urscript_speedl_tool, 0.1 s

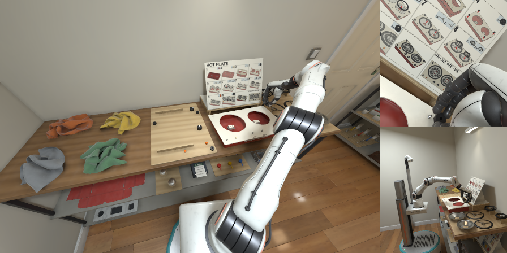R 529 498 725, 0 100 0, -22 0 98, 13, tips 21 46 177, 34 79 178, 9 83 178, -14 61 80, -31 59 72. Base. Head -5 45. Camera 622, 0 71 71, 100 0 0

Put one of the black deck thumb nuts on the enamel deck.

speedl(in_tool([0.000, 0.000, 0.000, 0.00, 0.00, 0.00]), a=5)
rq_move(255)
set_thumb([0.000, 0.000, 0.000])
set_index([0.000, 0.000, 0.000])
set_middle([0.000, 0.000, 0.000])
set_ring([0.000, 0.000, 0.000])
set_little([0.000, 0.000, 0.000])
set_base([0.000, 0.000, 0.00])
set_head([0.00, 0.00])
